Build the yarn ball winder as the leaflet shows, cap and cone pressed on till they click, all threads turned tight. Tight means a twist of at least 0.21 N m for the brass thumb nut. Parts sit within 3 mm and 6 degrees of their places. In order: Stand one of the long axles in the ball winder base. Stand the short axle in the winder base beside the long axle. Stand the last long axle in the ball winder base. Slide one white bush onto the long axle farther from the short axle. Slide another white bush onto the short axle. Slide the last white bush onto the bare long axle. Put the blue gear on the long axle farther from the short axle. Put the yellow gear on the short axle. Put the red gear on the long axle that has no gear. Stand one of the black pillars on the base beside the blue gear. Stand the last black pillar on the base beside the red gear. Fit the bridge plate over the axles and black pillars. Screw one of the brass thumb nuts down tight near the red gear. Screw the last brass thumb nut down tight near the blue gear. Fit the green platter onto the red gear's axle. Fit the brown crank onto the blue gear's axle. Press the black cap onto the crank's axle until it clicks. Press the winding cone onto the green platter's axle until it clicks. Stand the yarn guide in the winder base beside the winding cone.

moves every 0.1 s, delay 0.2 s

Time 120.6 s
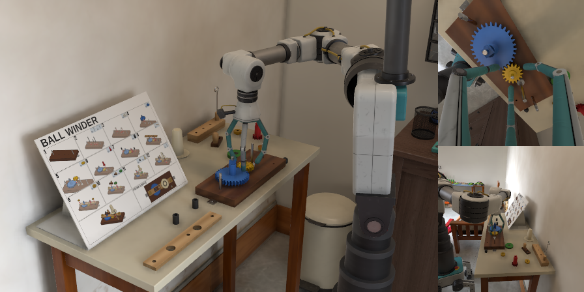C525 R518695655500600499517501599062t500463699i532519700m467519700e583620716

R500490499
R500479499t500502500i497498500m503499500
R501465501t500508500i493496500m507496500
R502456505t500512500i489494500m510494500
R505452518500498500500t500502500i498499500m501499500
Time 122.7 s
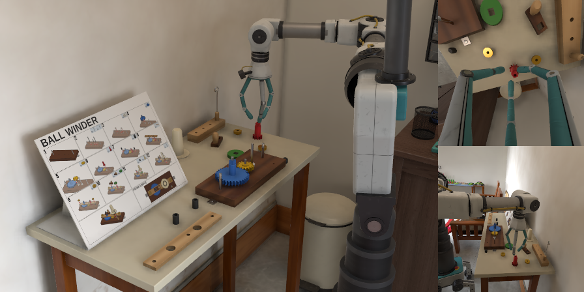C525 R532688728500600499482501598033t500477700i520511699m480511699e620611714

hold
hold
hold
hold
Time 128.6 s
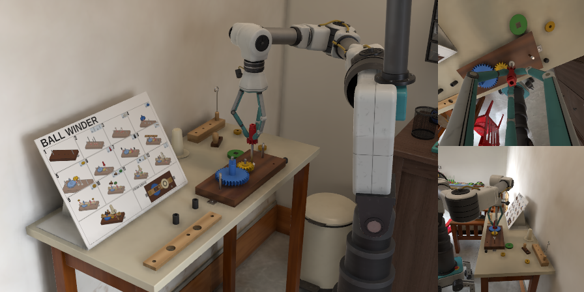C525 R522676665500600499600500501016t500488699i512508699m486508699e593616717

hold
hold
hold
R501503498
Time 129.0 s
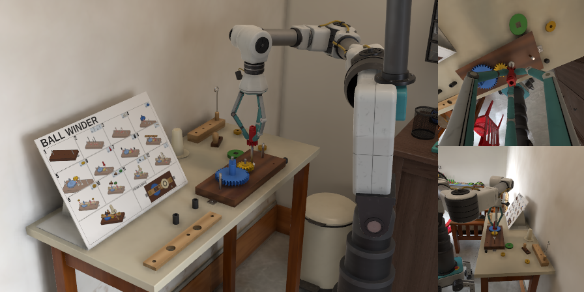C525 R523677665500600499600500501016t500488699i512508699m486508699e593616717

R501508498501499500500
R501516498501498500500
R500521498500497500500t499508497i490494496m513494496
R500526498500497500500
R500527498
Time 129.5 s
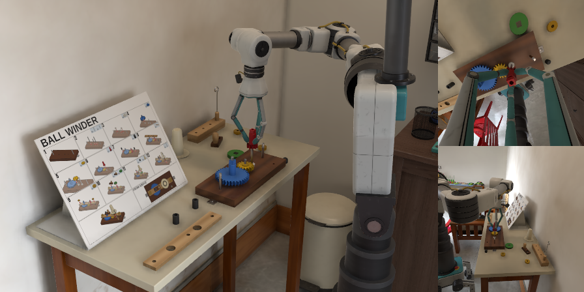C525 R523682665500600500600500503016t500488699i513508699m486508699e593617717

R501526499t499507498m513492495
R501522498
R501516499
R501510499t499506498i492496497m510494496
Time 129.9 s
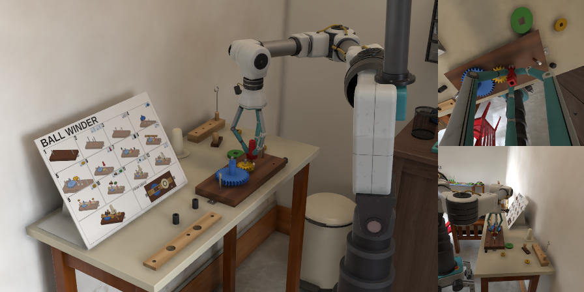C525 R522691664500600500600500505016t500488699i513508699m486508699e594619717

R500505499t500502499i497499499m503498499
Rt500499500i501500500m499500500
R500500498t500499500i501501500m499501500
Rt500498500i501501500m499501500
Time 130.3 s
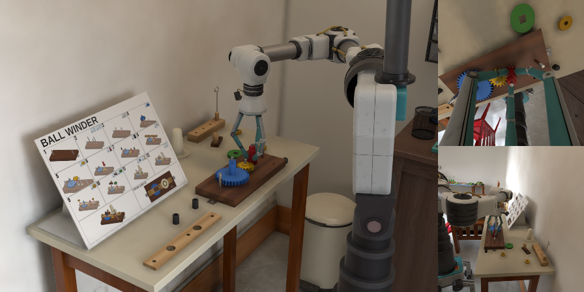C525 R522693665500600500600500505018t500487699i514508699m485509699e594620717

Rt500498500i502501500m498501500
Rt500493500i505503500m495503500
Rt500493500m496502500
Ri502501500m499500500
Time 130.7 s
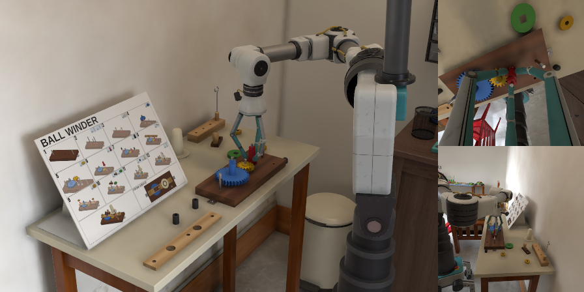C525 R522694664500600500600500505025t500483699i517510699m482511699e594620717

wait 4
Rm499500500
hold
hold
R501489499
R501479499
R501466499
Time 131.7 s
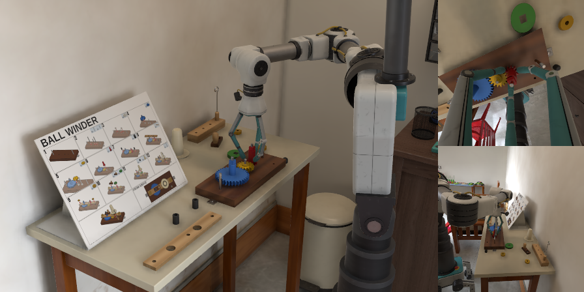C525 R522694664500600500600500505031t500478699i519511699m481511699e594620717

R500457498m501500500
R498449495500499500500t500505498i494496498m506497498
R493447488500498500500t500501500i501500500m501500500e482489499
R480464472500496500500t500499501i501501501e458495495
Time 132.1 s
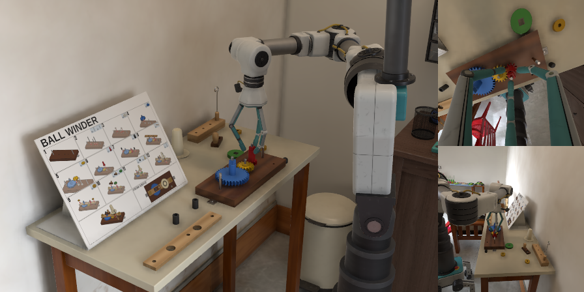C525 R522683664500600500600500505030t500478699i519511699m481511699e593617717

R467486454500494500500e436503490
R457507441500492500500e422511483
R454516436500490500500
R454520435500488500500
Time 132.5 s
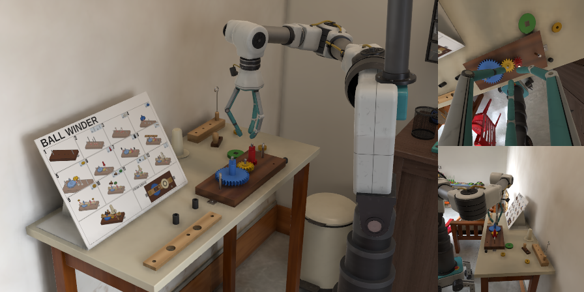C525 R515673655500600499600500510030t500478700i518511700m482511699e574617714

R454521435500487500500
R454522435500487500500
R454522435500487501500
R454522435500487501500
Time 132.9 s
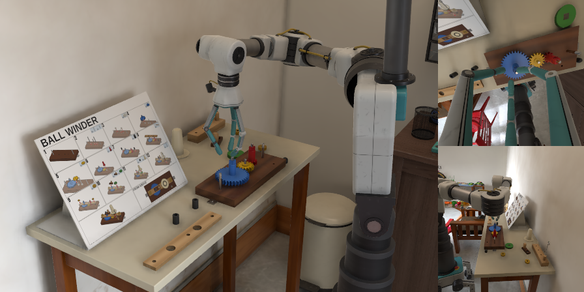C525 R500679634501600500597499523030t500478700i518511700m482511699e547622702

R455521436500488501500
R457520439500489501500
R460518443500490502500
R465516450500492502500
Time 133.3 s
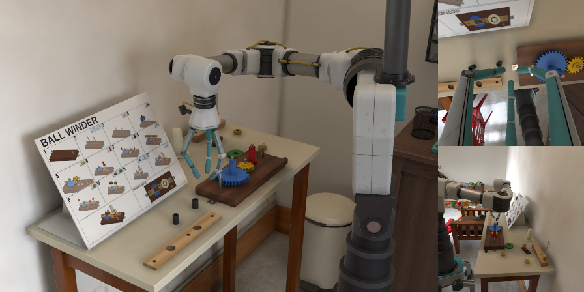C525 R484687613501600500593499537030t500478700i518511700m482511699e527627685

R470515457500494501500
R476514466499496501500
R482514474499497501500
R489512483
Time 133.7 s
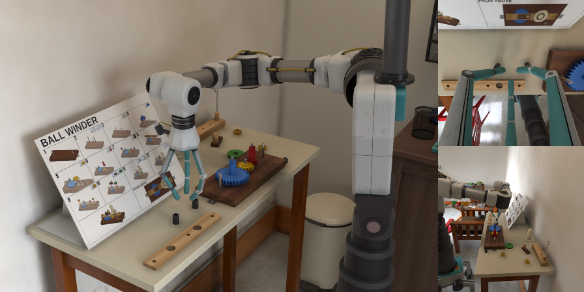C525 R472693597501600500589499545030t500478700i518511700m482511699e517629671

R495510490
R498506495
hold
hold
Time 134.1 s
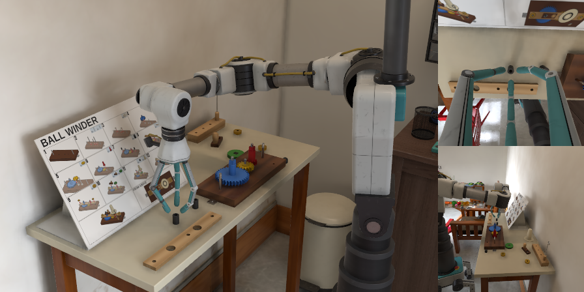C525 R468697591500600500588500547030t500478700i518511700m482511699e515631667

hold
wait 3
R500502500
R500506500
R500510500
